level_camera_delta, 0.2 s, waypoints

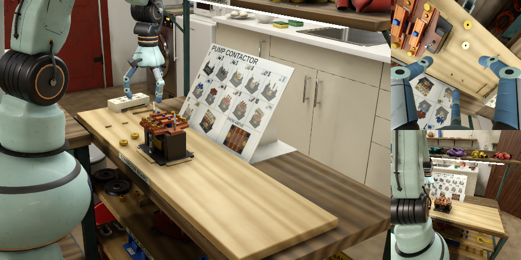R -142 425 1349, -2 100 -2, -58 0 81, 98, tips 0 -57 146, 49 28 147, -49 28 147. Base. Camera 589, 0 37 93, 100 0 0

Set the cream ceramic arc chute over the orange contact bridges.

R490506525500500500501t500500500i500500500m500500500
